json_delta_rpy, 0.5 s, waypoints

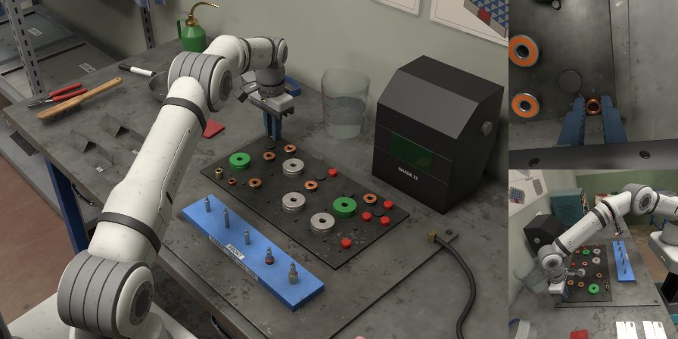R 726 291 934, 0 0 -100, 12 99 0, 17. Base. Camera -208 -612 1823, 55 57 -61, 69 -72 -5

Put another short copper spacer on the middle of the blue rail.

{"arm": {"position": {"x": -48.9, "y": -35.2, "z": 43.5}, "grip": 0.00}}
